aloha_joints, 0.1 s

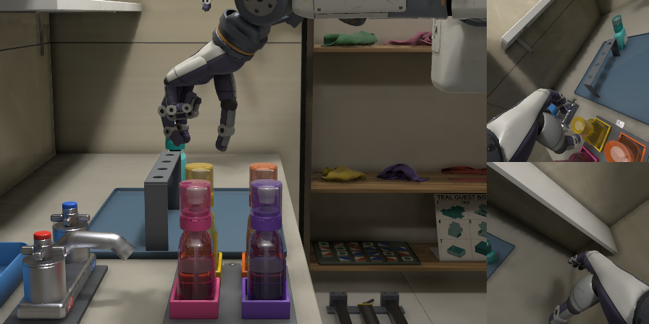R joints 84 51 -50 105 -114 100 -137, 568 -258 394, 0 0 -100, 100 0 0, 96, tips 15 -12 123, 21 106 124, 4 106 125, -13 107 122, -28 104 102. L joints 106 96 -107 105 98 -51 -16, 473 479 210, 4 -1 -100, -93 37 -4, 50, tips 15 -14 124, 24 -79 125, 6 -79 125, -10 -41 65, -21 -40 58. Torso joints 718. Base. Camera 244 1483 377, 16 -97 -19, -99 -17 0
[1.846, 1.676, -1.875, 1.832, 1.707, -0.883, -0.280, 0.52, 0.015, -0.014, 0.124, 0.024, -0.079, 0.125, 0.006, -0.079, 0.125, -0.010, -0.041, 0.065, -0.021, -0.040, 0.058, 1.458, 0.882, -0.877, 1.841, -1.996, 1.741, -2.384, 1.00, 0.015, -0.012, 0.123, 0.021, 0.106, 0.124, 0.004, 0.106, 0.125, -0.013, 0.107, 0.122, -0.028, 0.104, 0.102, 0.718, 0.000, 0.000, 0.000]

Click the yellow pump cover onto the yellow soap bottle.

[1.877, 1.676, -1.798, 1.834, 1.720, -0.988, -0.259, 0.53, 0.015, -0.014, 0.125, 0.024, -0.079, 0.125, 0.006, -0.080, 0.125, -0.010, -0.040, 0.066, -0.021, -0.040, 0.059, 1.458, 0.882, -0.878, 1.841, -1.996, 1.741, -2.384, 1.00, 0.015, -0.012, 0.123, 0.021, 0.106, 0.124, 0.004, 0.106, 0.125, -0.013, 0.107, 0.122, -0.028, 0.104, 0.102, 0.718, 0.000, 0.000, 0.000]
